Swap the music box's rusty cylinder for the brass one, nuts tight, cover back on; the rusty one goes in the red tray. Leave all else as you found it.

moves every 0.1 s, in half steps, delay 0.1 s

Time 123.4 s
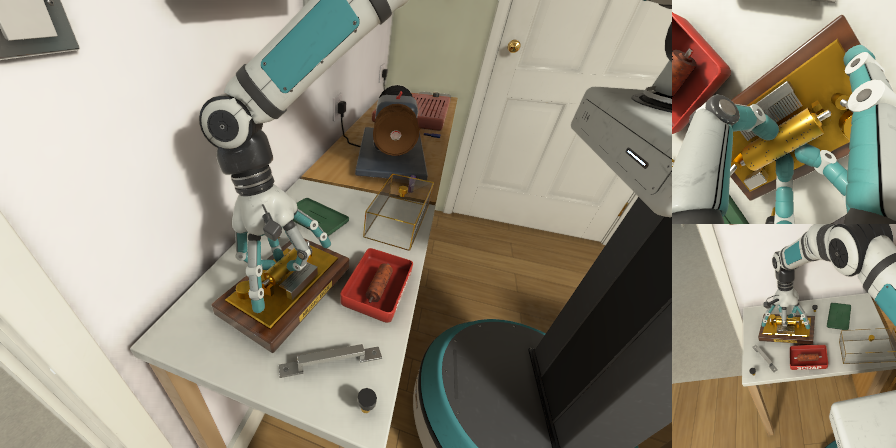C536 R479593351522596486419527552025t500477633i589471645m512516632r488516632l411471645e549474367

R501504501501500501500
R501504501
R503504500
R504502501
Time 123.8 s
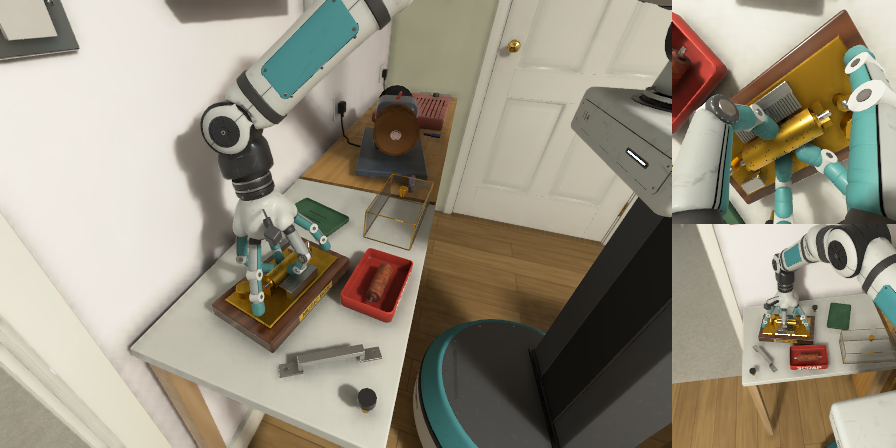C536 R479594351522597486419526552025t500477633i589471645m512516632r488516632l411471645e549475366

hold
hold
R501500501t500508495m499494497r499493497
Rt500503498m500498499r500497499
Rt500499500m501500500r500501500
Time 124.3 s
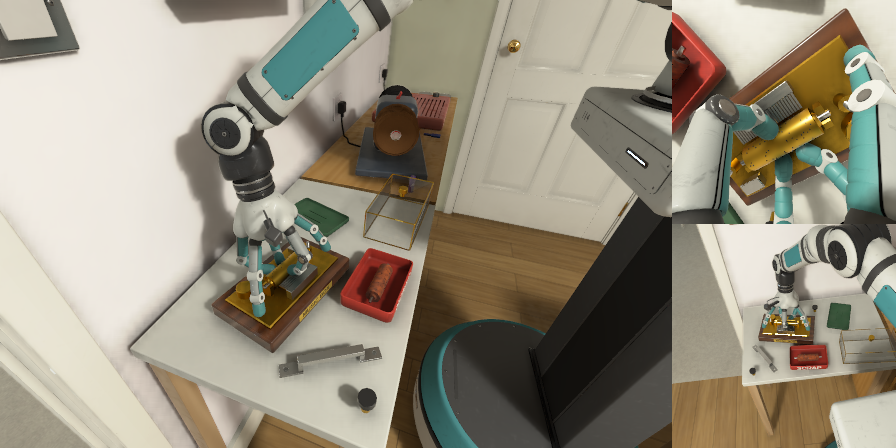C536 R479594351522597486419526552025t500477633i589471645m512516632r488516632l411471645e549475366

Rm501501500
Rt500499500r499501500
Rt500499500m501502500r499502500
Rt500497500m502503500r498503500
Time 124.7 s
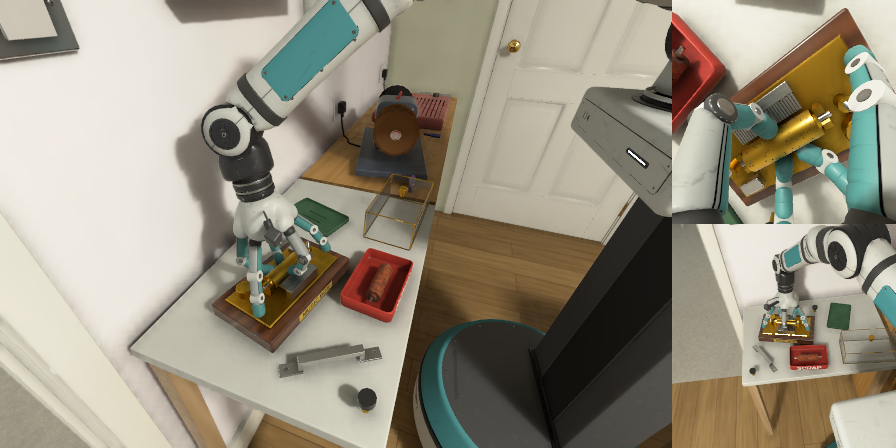C536 R479595351522597486419526552028t500476633i589471645m513517633r488517633l411471645e549475366

Rt500496500
Rt500496500r498502500
hold
R503494500t500501500i507498496m501501500r499501500l493498497
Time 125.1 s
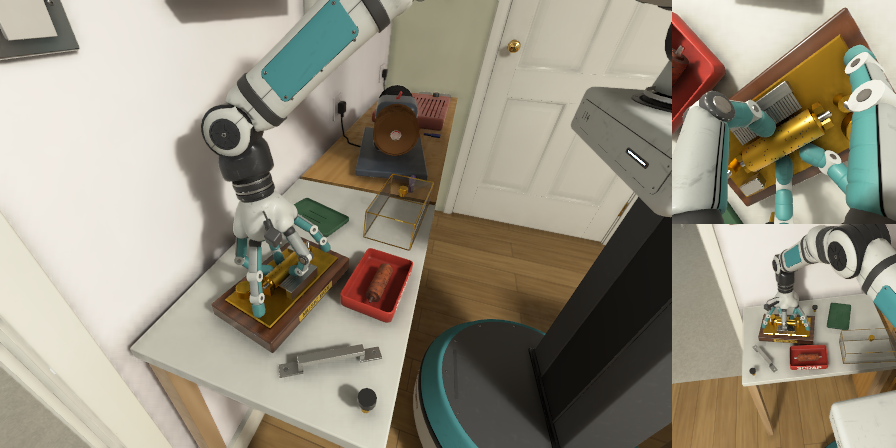C536 R479595351522597486419526552035t500472633i589471645m515519633r486519632l411471645e549475366

R503482500t500502500i513496492l487496492
R503466500500502500500t500503500i523493484m499499500r501499500l477493484
R504454498501504501500t500503500m499500500r501500500
R509452490504510501500t500503498i511497492m498498499r502498499l489496492
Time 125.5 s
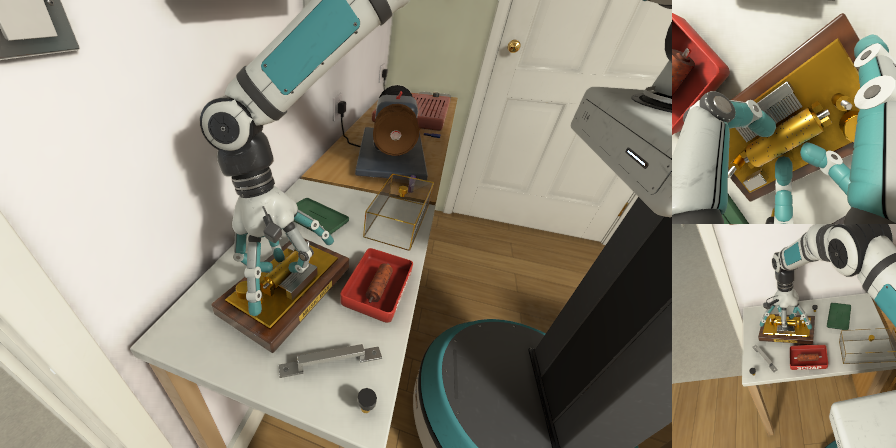C536 R479590351522597486419526553034t500474633i605466636m515520633r485520633l395466636e550470366

R526462464509522502500t500501500i504499496m499499500r501499500l495498496
R540478439513536506500t500501500
R549498426516546509500t500504498i499500501m498497498r502497498l502501501
R553514422515550510500t500501500i501499499m499499500r500499500l500501500
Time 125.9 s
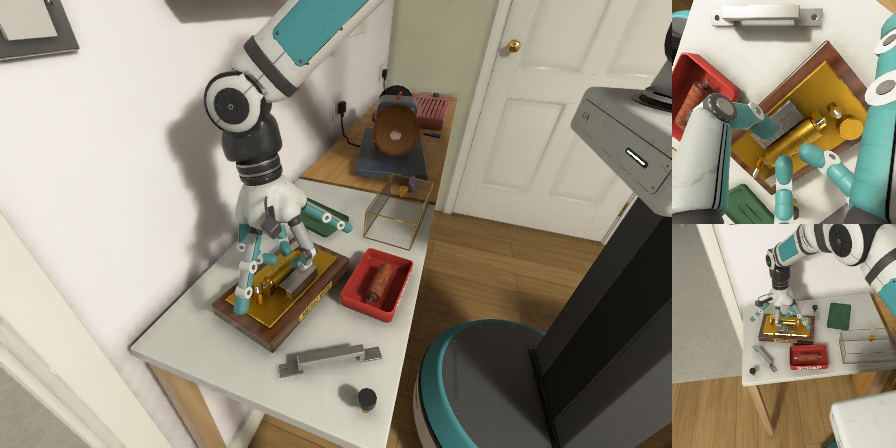C536 R485584342516598490431518570030t500476632i612464630m514519632r487519632l387463629e556459359

R553524422515552510500t500501500r501499500
R549528423513552512500t500503499i498500502m498497499r502497499l502501502
R547530429511546512500t500500501i501500499m500500501r500500501l499499499
R542530438508538509500
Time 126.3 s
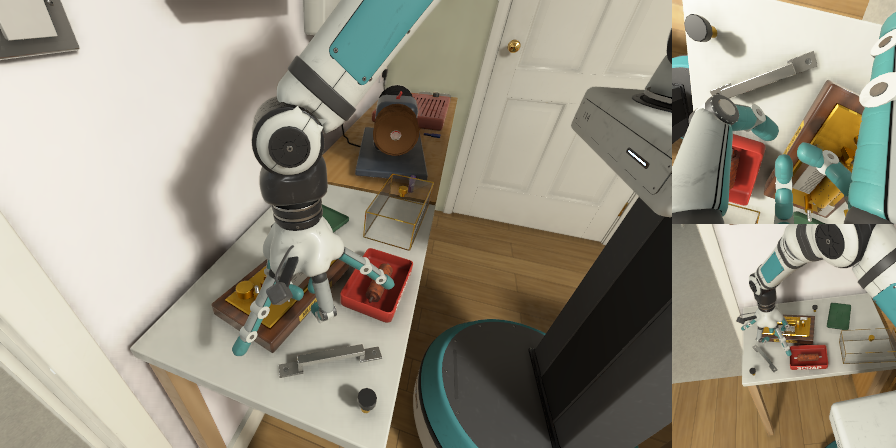C536 R495590325505600497462504592025t500479631i611464631m512516632r488516632l389464630e561455348

R530528457505526507500
R518524476502516504500
R509514490
hold
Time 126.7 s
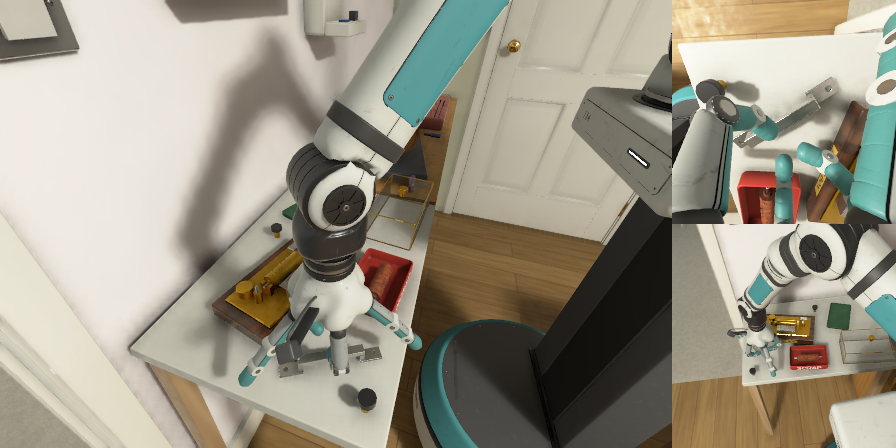C536 R501596316500600500478500598027t500478633i613463629m512517633r488517633l387463629e562456342

hold
hold
R503514503
R503532503
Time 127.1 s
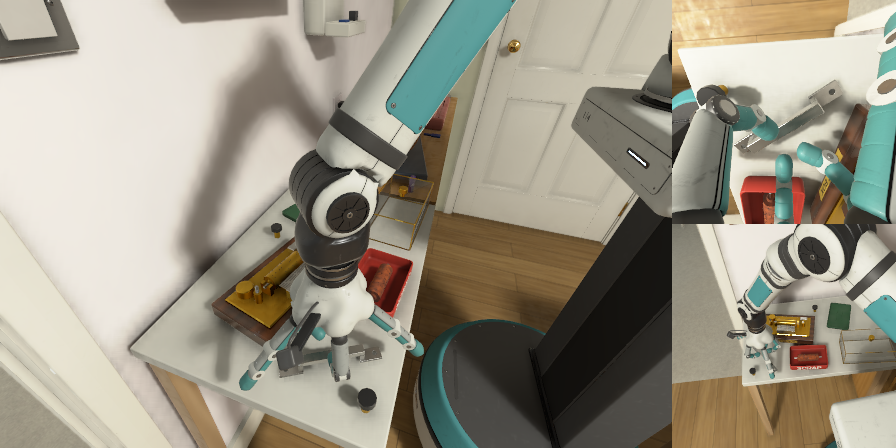C536 R501598316500600500478500598027t500478633i613463629m512517633r488517633l387463629e562457342

R501534501
R500522500
hold
R503500503
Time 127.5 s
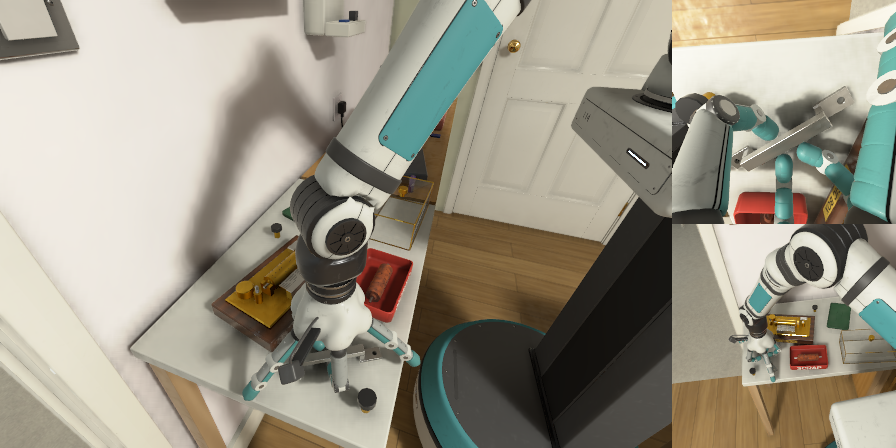C536 R501603316500600500478500598027t500478633i613463629m512517633r488517633l387463629e560461341

Rt500502500m499498500r501499500
R501498501t500505500m497496500r503496500
hold
Rt500505500m497496500r503496500
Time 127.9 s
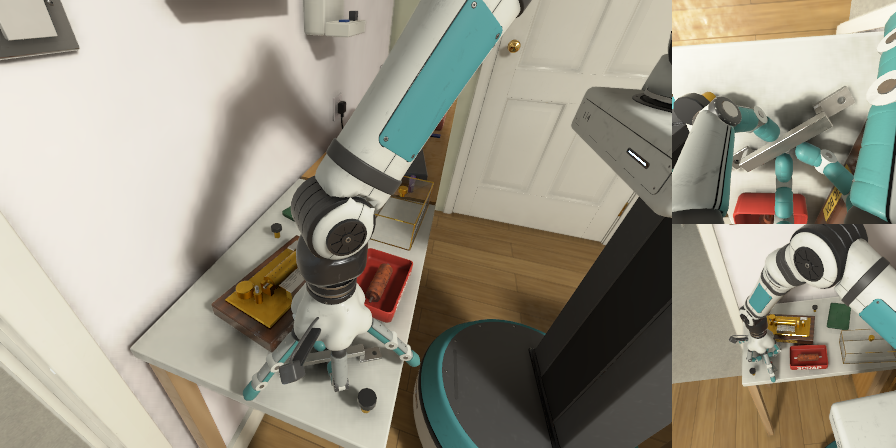C536 R501603316500600500478500598020t500482633i613463629m511514633r489515633l387463629e560461341

Rt500505500m497496500r503496500
Rt500505500m497496500r503496500
Rt500503500m497496500r503496500
Rt500501498i499500501m499498498r501499498
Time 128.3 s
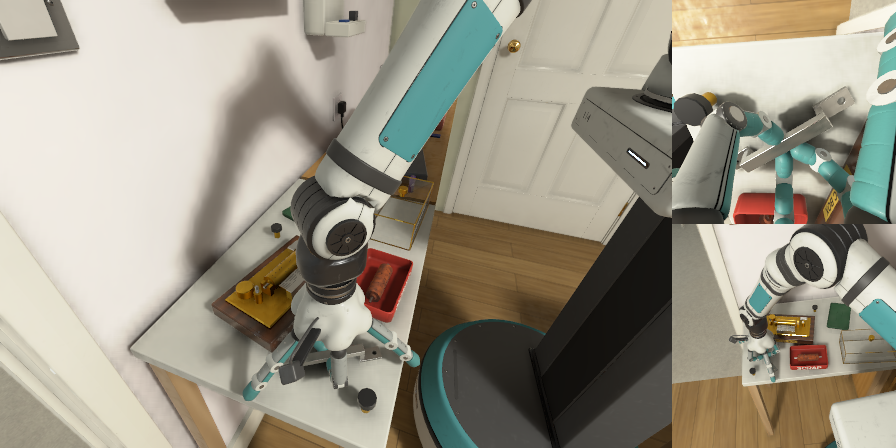C536 R501603316500600500478500598012t500485634i613463629m508511634r492512634l387463629e560461341

Rt500504496i496501503m498496496r502497496l503501503
Rt500507494i494502505m497495494r503495494l506502505
Ri494502505r502495496
Ri494502505l506502505
Ri494502505m498495497l506502505
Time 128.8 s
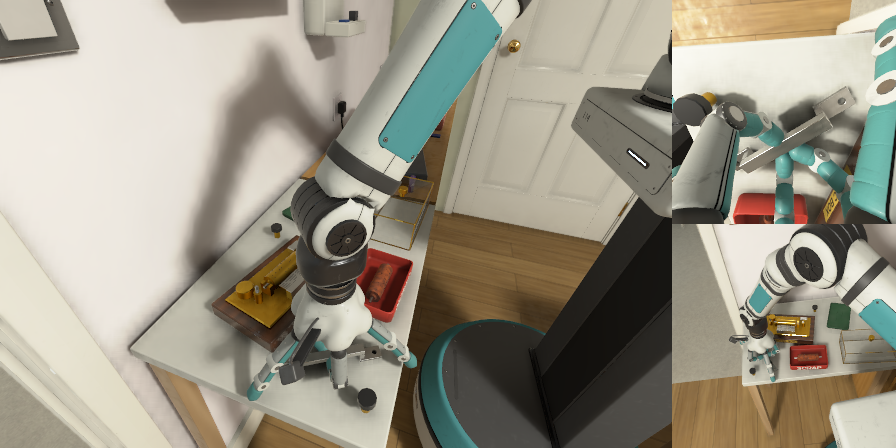C536 R501603316500600500478500598011t500486632i608465634m507511632r493511631l393465634e560461341

Ri494502505l506502505
Ri494502504l506502504
R501494501i494502504l506502504
R501478501500498500500i494502504l506502504
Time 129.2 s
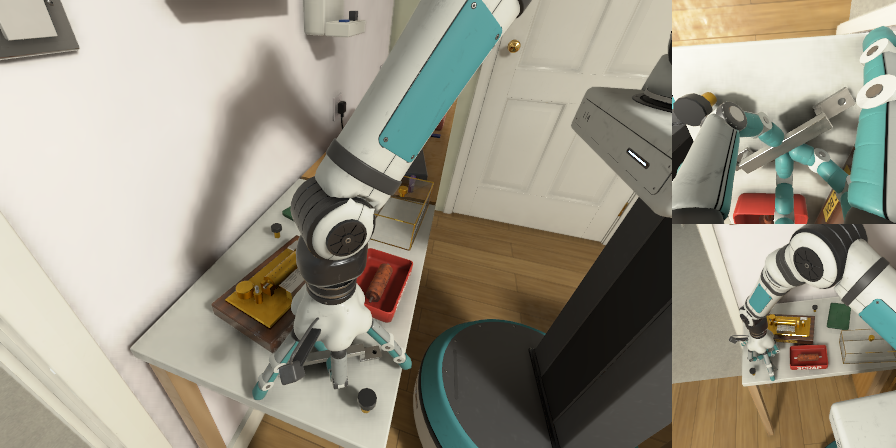C536 R501603316500600500478500598011t500486632i600467639m507511632r493511632l399467639e560461341

R500460506500494500500i493502504l507502504
R489444522500482500500
R476436543500468500500
R464442565500456500500i496501502r501495498l504501502
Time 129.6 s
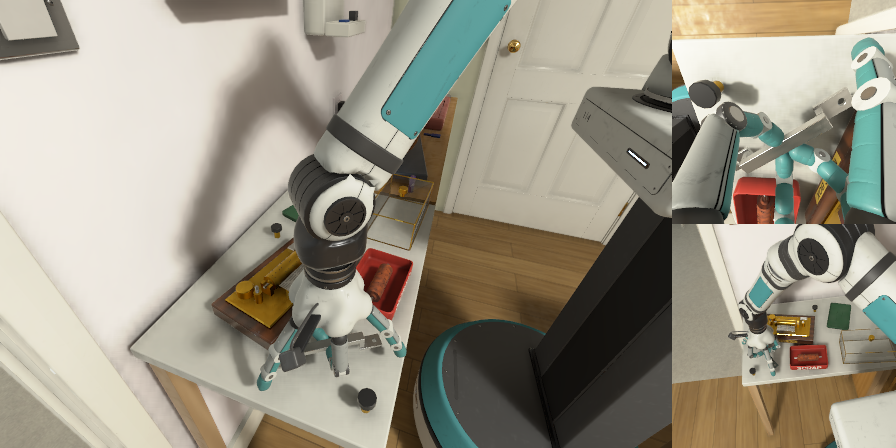C536 R499594319500600500469500595011t500486632i593470643m507511632r493511632l406469643e562455345

R457456576500448500500
R451466582500444500500i497501501l504501502
R450472584500444500500
R453478584500450500500
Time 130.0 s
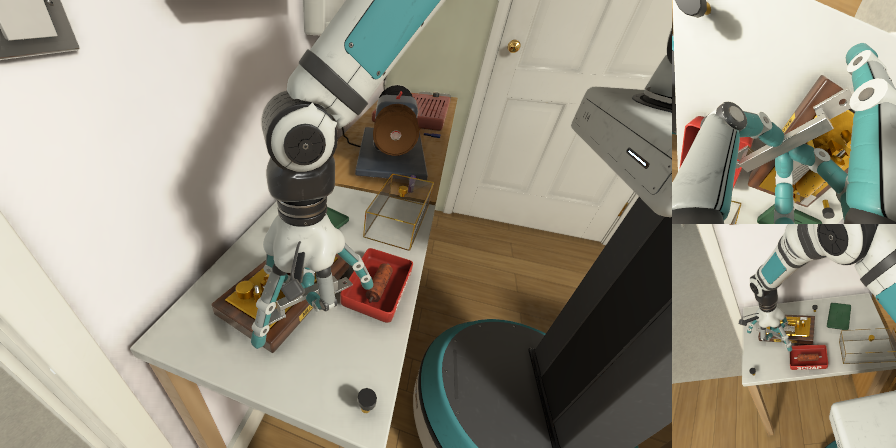C536 R489586336500600500434500576011t500486632i590471645m507511632r492511632l410470645e560453355

R458484578500458500500
R468496557500472500500
R481506534501484501500m499494497
R494506516501492501500
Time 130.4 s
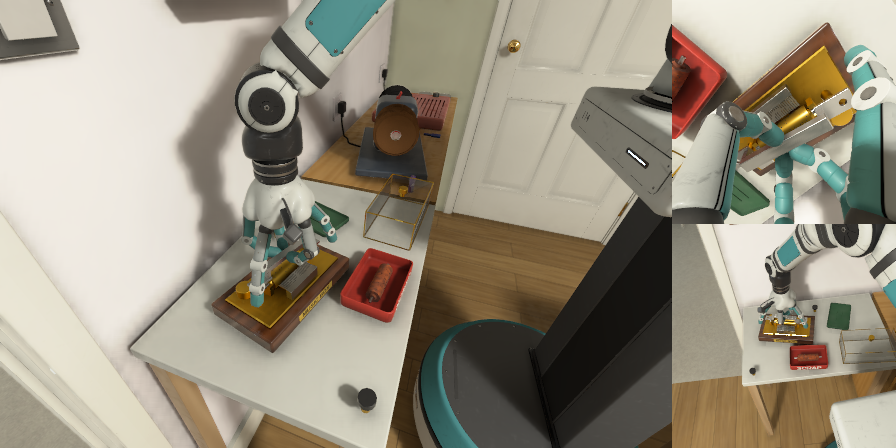C536 R480584350501600499417501555011t500486632i589471645m507511632r492511632l411471645e557456362

R500500506
hold
hold
hold
R500500500500500497500
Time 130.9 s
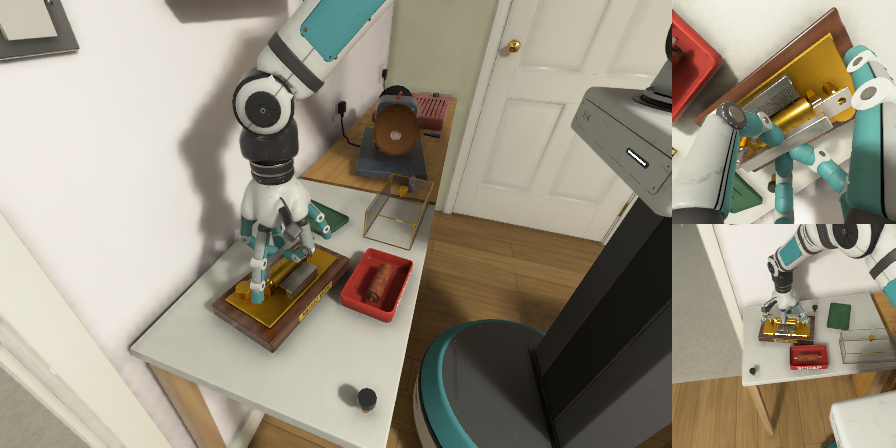C536 R479585351500600500415500553011t500486632i590471645m508511633r492511632l411471645e557457362

R500502500
R501506501501500499500
R504506501
R503506500
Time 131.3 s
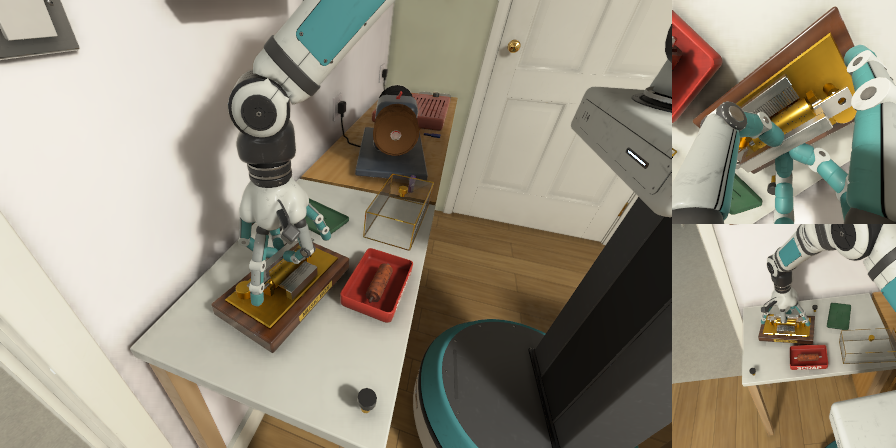C536 R479586351502600501415502553011t500486632i590471645m508511633r492511632l411471645e556458362

R501506501
R501506501
R501506501
R503508500
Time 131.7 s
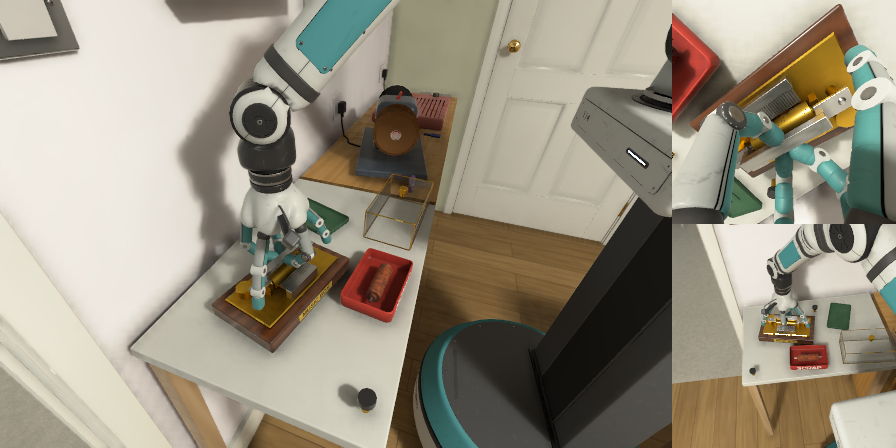C536 R479588351502600501415501553011t500486632i590471645m508511633r492511632l411471645e555460362

hold
R501500501
hold
hold
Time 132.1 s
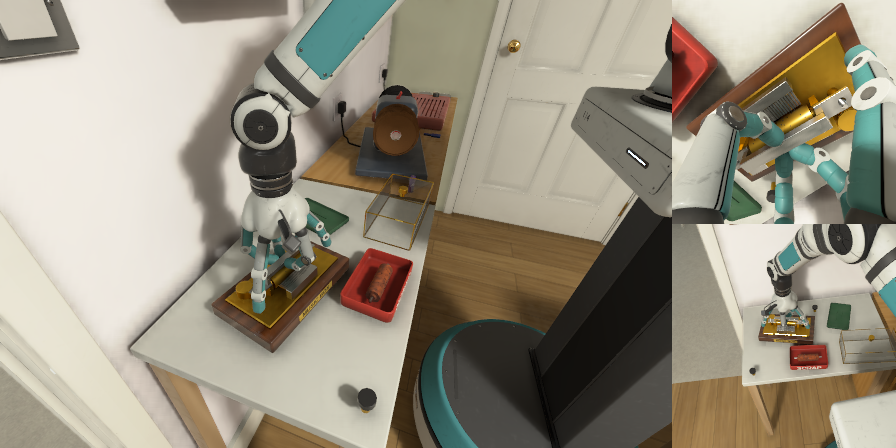C536 R479590351502600501415501553011t500486632i590471645m508511632r492511632l411471645e555460362

hold
Rt500503498m500497498r500497499
Rt500500501m500499500r500499500
Rt500499500m500501500r500501500
Rm501501500r499501500
Rt500499499
Rm501501500r499501500
Rt500495500i502500499m504504500r496505500l498500499
Rt500493500i511496494m505506500r496505500l488496493
Rt500495500i516495491m504504500l483495489
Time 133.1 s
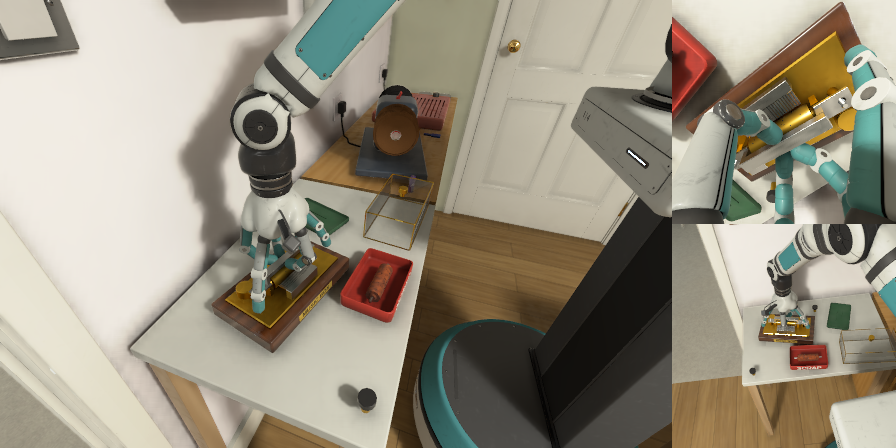C536 R479590351502600501415501553018t500482632i590471644m510514633r490514632l410471645e555460362

Rt500499500l482494488
R503490503i512496491m500501500l488496491
R503478503i508498493l492497493
R503466500i507498494l495499496
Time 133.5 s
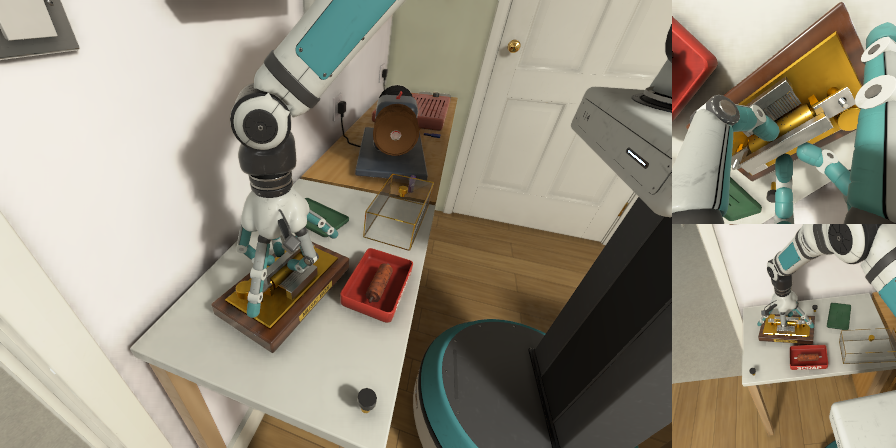C536 R479588351502600501415501553026t500479632i607465635m512517633r488517633l392465633e556459362

R503460500
R501460501
R503466503
R501476501
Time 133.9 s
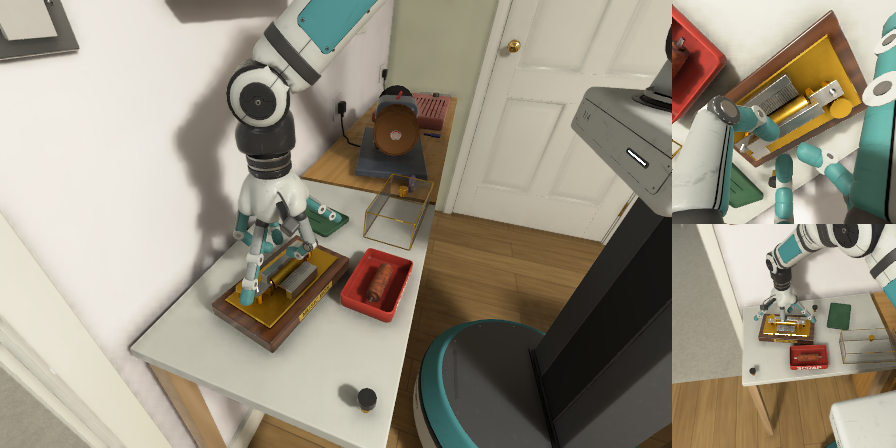C536 R479581351502600501415501553026t500479632i613464629m512517633r488517633l387464629e558454362

R501488501
hold
hold
hold
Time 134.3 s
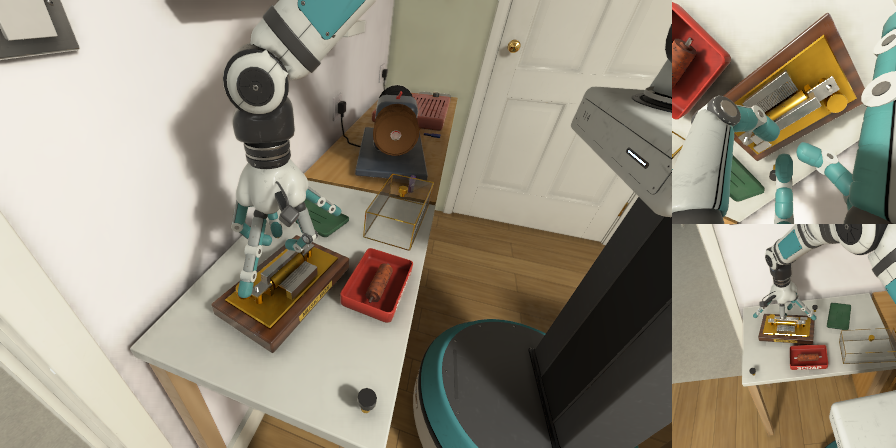C536 R479579351502600501415501553026t500479632i613464629m512517633r488517633l387464629e558454362

Rt500492507i497501503m505506507r495507507l504501503
Rt500474514i488504509m517523515r483524515l512504509
Rt500451516i479507514m531542516r469542516l521506514
Rt500442508i477507514m533545508r468544508l522507513
Rt500456501i483505509m527537500r473536500l517505509
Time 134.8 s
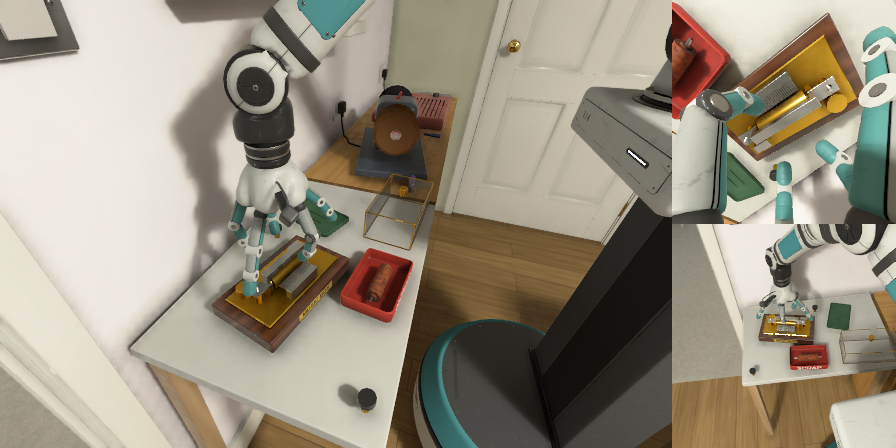C536 R479579351502600501415501553113t500435650i595469642m538552650r462552650l405469642e558454362

Rt500475497
hold
hold
R511490488t500505499i498501500m500499499r500500499l503501500
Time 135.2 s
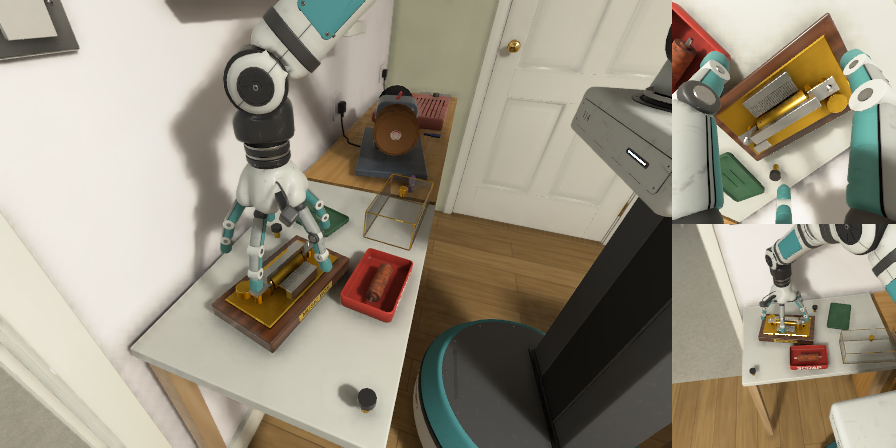C536 R479579351502600501415501553158t500410647i586472646m553573647r447572647l414472646e558454362

R520486475t500511499i494502500m497496499r503497499l506502500
R526490467t500512499i492503500m495493499r505494499l509503500
R528498466t500510500i490503500m494492500r506492500l510503500
R527502463t500507500i490503500m494492500r506491500l510503500
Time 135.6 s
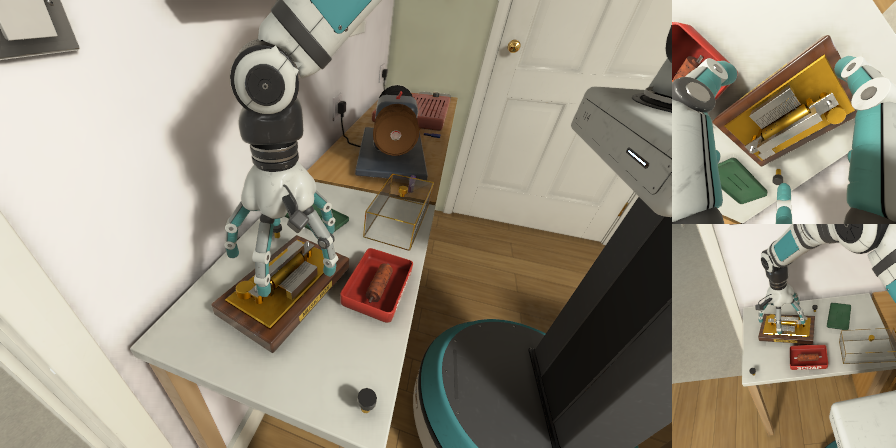C536 R484577345502600501415501553144t500423646i578475647m548566647r452566647l423475646e561451359

R526504462t500505500i490503500m494492500r506491500l510503500
R527508463t500504500i490504500m493491500r507491500l511504500
R527508463499500501500t500504500i489504500m493491500r507491500l511504500
R529508464t500505500i489504500m493490500r507491500l511504500
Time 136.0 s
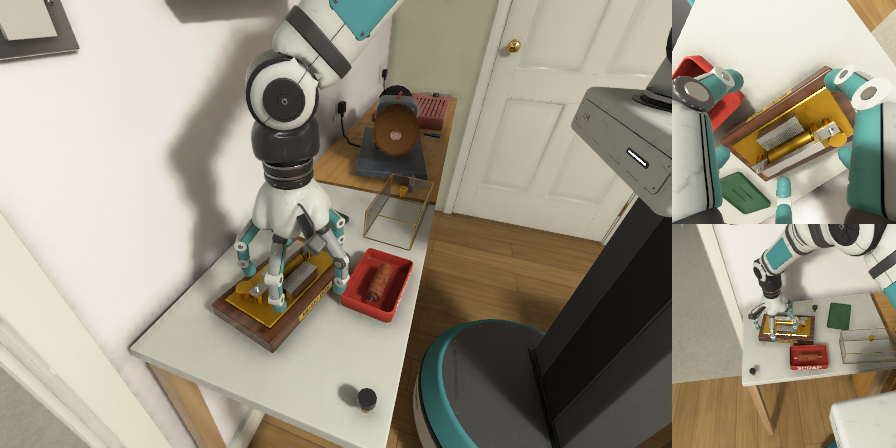C536 R489579336502600501415501553123t500429647i566479647m540556647r460556647l435479646e563449355

R527506463t500506500i489504500m493490500r507490500l511504500
R527508463t500507500i489504500m493490500r507490500l511504500
R527508463t500508500i489504500m493490500r507490500l512504500
R526508464t500509500i488503500m493490500r507490500l512504500
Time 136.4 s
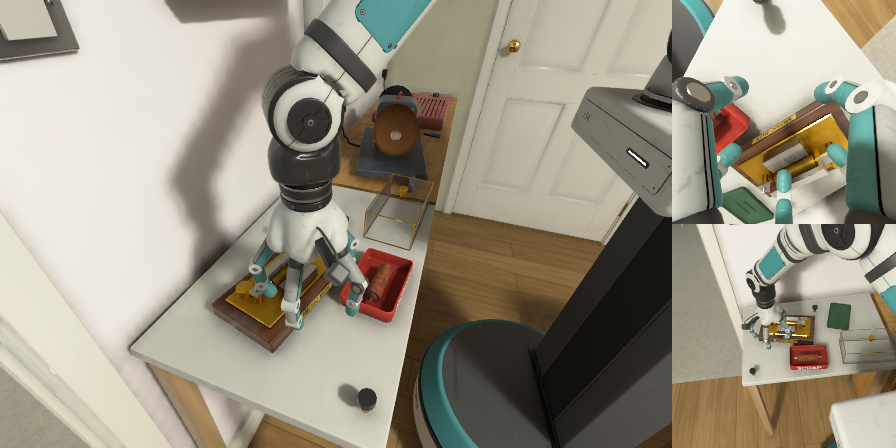C536 R495581328501600501415501553099t500437647i553483647m532544647r468545647l448483646e565448350

R526506464t500509500i488503500m493490500r507490500l511503500
R527506463499500501500t500509500i488503500m493490500r507490500l511503500
R527508463t500509500i489504500m493490500r507490500l511503500
R529508464t500510500i489504500m493490500r507490500l511504500
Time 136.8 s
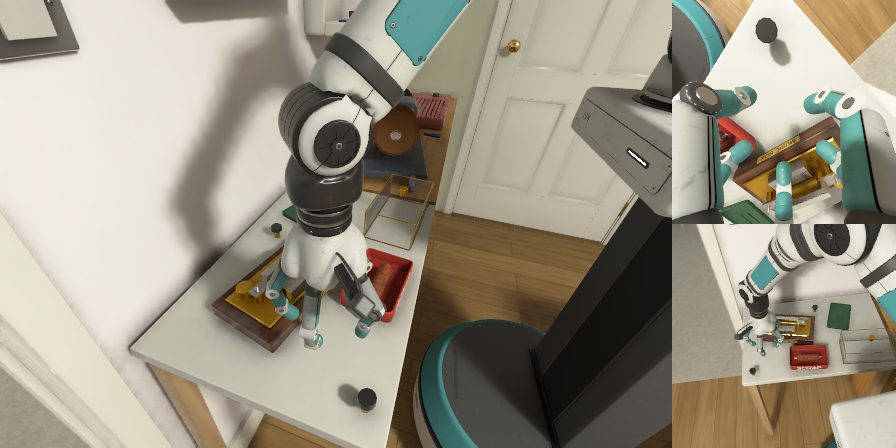C536 R500584319501600500415500553074t500448647i540487647m524533647r476533647l461487646e567448346

R529508464t500511500i489504500m493490500r507490500l511504500
R527508463t500512500i489504500m493491500r507491500l510504500
R526510464t500512500i495502500m497496500r503496500l505501500
R526510464t500512500i495502500m497497500r503497500l504501500
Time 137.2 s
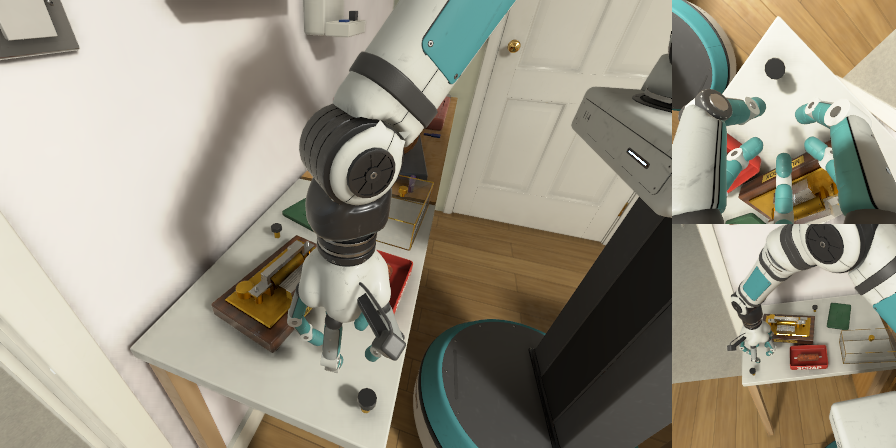C536 R506586311501600500415500553048t500461647i528491647m517523647r483523647l472491647e568448341

R526510464t500511500
R527512463t500502499i494502498m497495498r503495498l505502498
R525514466499500501500t500504498i490503496m494492496r506492496l510503496
R521518473t500502500i500499500m501500500r500499500l501500500
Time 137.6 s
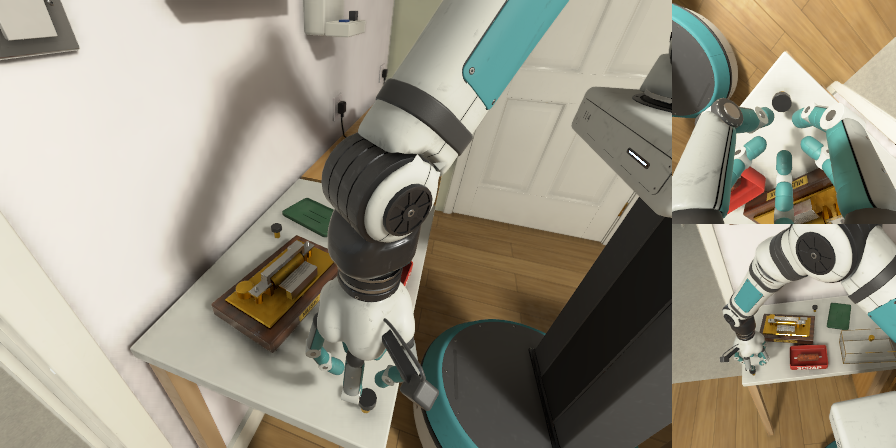C536 R511589303500600500416500554036t500469646i523493645m514519645r486520645l477492645e570450336

R517520481t500503500i499500500m499499500r501499500l501500500
R509512490t500505498i496501498m497496498r503496498l503501498
R503502497t500500501i503499501m502503501r498503501l497499501
Rt500500501
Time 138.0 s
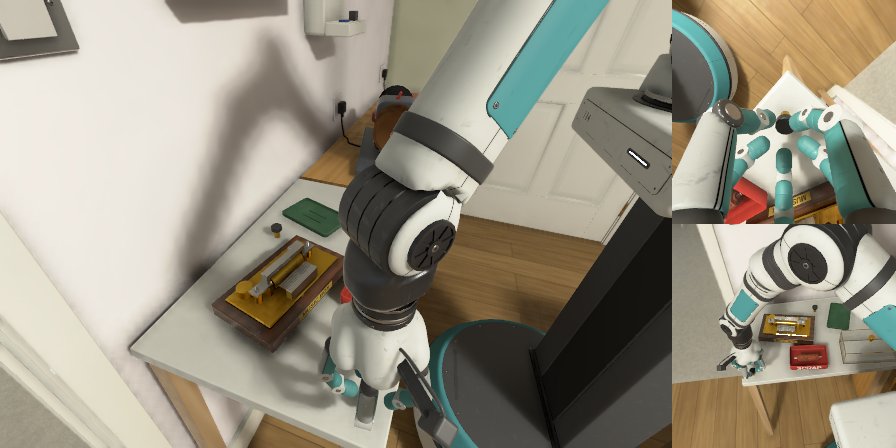C536 R513592300500600500416500553029t500474645i520493644m512517644r488517644l479493644e570452334

hold
hold
R500512500
R500526500
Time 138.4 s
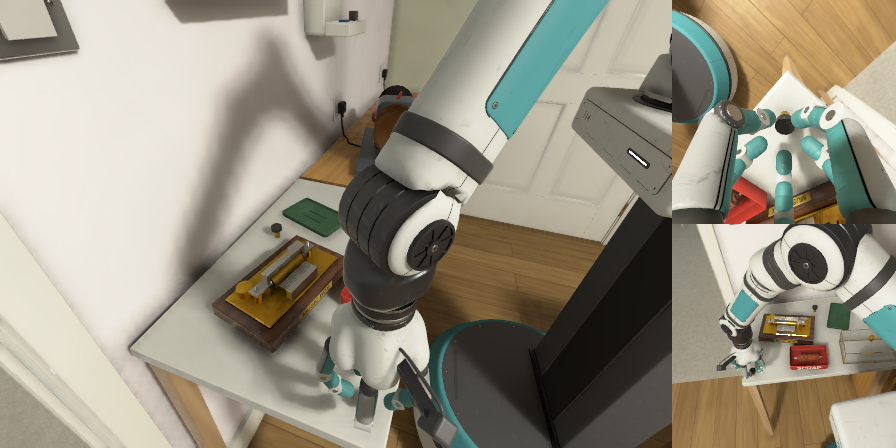C536 R513593300500600500415500553038t500473647i525492646m516522646r484521646l475492646e569452334

R500528500
R501518501
R503508500
hold
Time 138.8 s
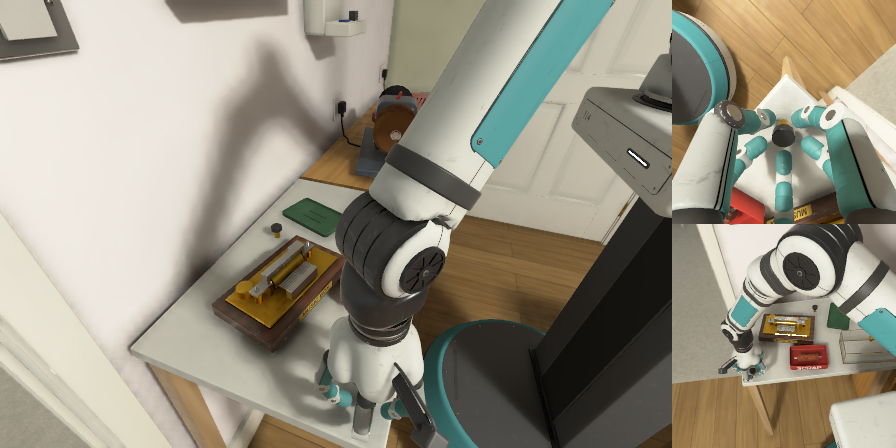C536 R513598300500600500415500553038t500473647i525492646m516522646r484522646l475492646e568456333

R501498501
Rt500502500i499501500m499499500r501499500l500500501
Rt500505500i496502500m497496500r503496500l504501500
hold
Rt500505500i496501500m497496500r503496500l505502500
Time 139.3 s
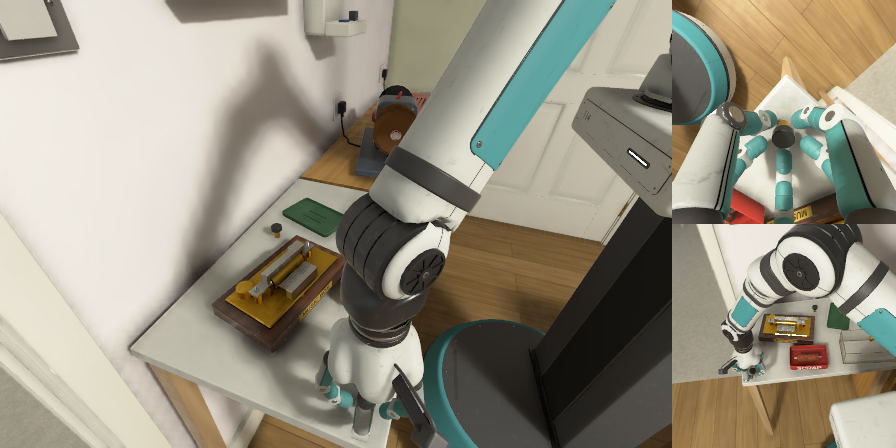C536 R513598300500600500415500553031t500476647i523493647m514519647r486519647l477492646e568456333

Rt500505500i495501500m497496500r503496500l504502500
Rt500505500m497496500r503496500l504502500
Rt500505500i495501500m497496500r503496500l505502500
Rt500505500i495502500m497496500r503496500l505501500
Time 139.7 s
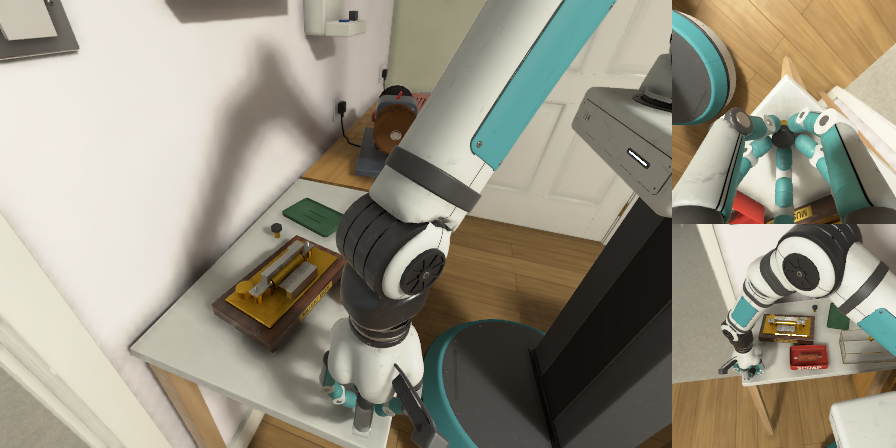C536 R513598300500600500415500553022t500481647i518494647m511515647r489516647l481494647e568456333

Rt500500499i495502500m498498500r500500499l505501500
Rt500503498i497501498m497497498r503496498l504501498
Rt500507496i491503494m494492494r506491494l509503494
Rt500511494i486504491m491487491r510486491l514505491
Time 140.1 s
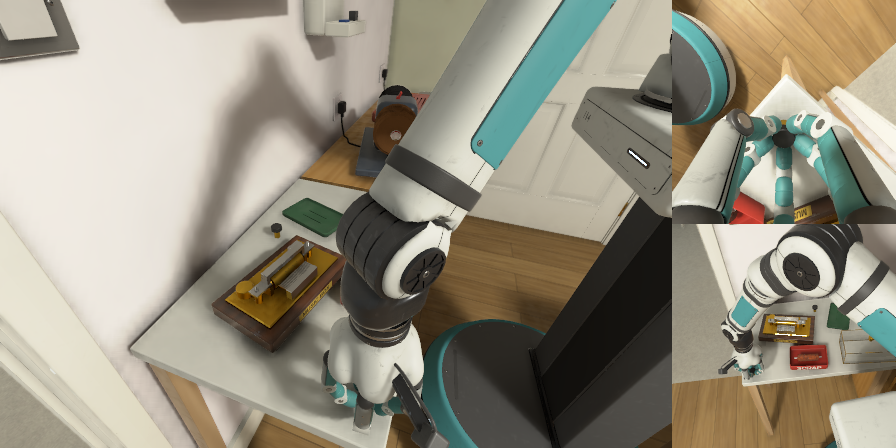C536 R513598300500600500415500553020t500482646i517495647m510515647r489515647l483494647e568456333

Rt500511494i485505491m491487491l515505491
Ri486504492
hold
Rt500510495l514505492
hold
R501494501
R499480504500492500500
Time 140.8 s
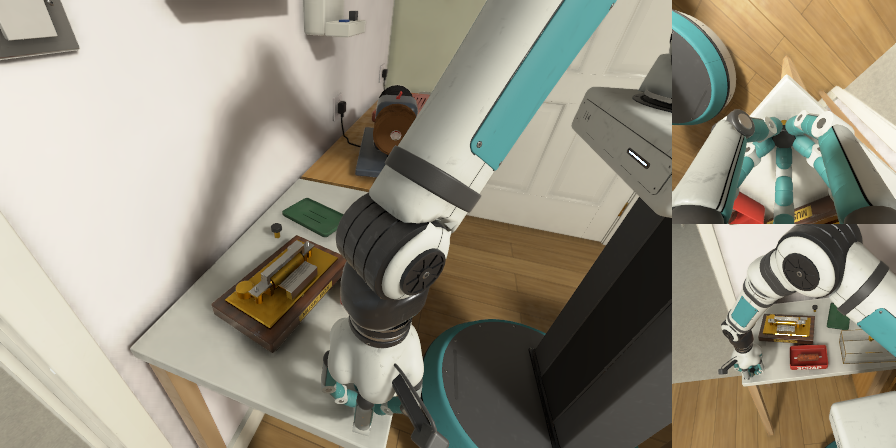C536 R513598300500600500415500553018t500483646i516495646m510514646r490514646l483495646e568456333

R493466507500480500500
R480462520500454500500
R469468532500430500500
R464474535500420500500
